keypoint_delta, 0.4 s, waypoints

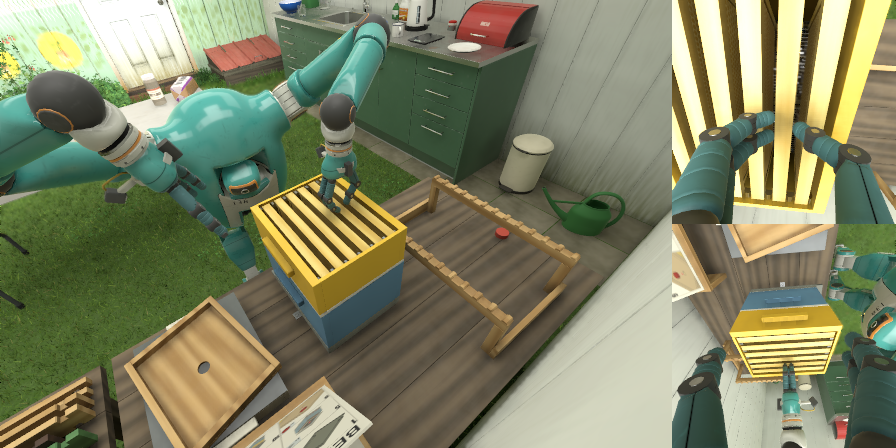R -267 343 412, 30 93 21, -57 0 82, 126, tips 0 -75 146, 12 74 146, -12 74 147. L -29 500 584, -4 100 -4, 81 6 58, 19, tips 0 18 144, 12 -18 146, -12 -18 146. Base. Camera 1528, -6 70 71, 100 8 0

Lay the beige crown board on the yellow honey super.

R500500500t500500500i500500501m500499500 L500483500504501503496501498t500502501i500499500m500499500 B500500500
